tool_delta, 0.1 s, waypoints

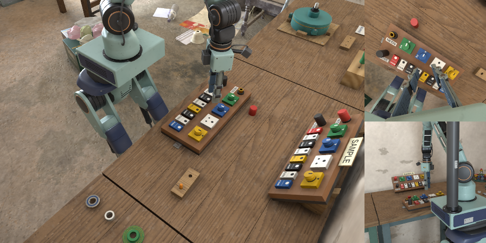R 119 648 732, 0 100 1, 17 1 -99, 42. Base. Camera 777, 1 74 68, 100 -2 0

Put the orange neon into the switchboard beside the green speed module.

R455578500499500478484 B500500500
